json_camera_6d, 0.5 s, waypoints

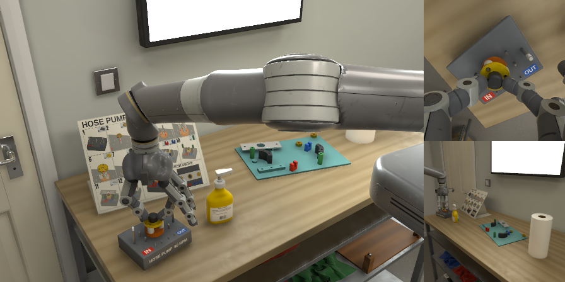R -144 173 975, 1 89 46, 100 -3 3, 19, tips 0 -22 176, 30 94 176, 0 21 177, -30 98 175. Base. Camera 1535, -1 -89 -46
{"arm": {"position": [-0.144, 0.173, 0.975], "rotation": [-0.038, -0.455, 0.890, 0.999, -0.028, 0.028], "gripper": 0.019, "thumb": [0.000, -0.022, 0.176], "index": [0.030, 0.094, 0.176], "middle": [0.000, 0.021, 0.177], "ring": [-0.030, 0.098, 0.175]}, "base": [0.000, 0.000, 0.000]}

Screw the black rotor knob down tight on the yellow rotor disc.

{"arm": {"position": [-0.144, 0.174, 0.977], "rotation": [0.076, -0.456, 0.887, 0.997, 0.023, -0.074], "gripper": 0.002, "thumb": [0.000, 0.001, 0.166], "index": [0.030, 0.097, 0.175], "middle": [0.000, -0.014, 0.161], "ring": [-0.030, 0.099, 0.174]}, "base": [0.000, 0.000, 0.000]}
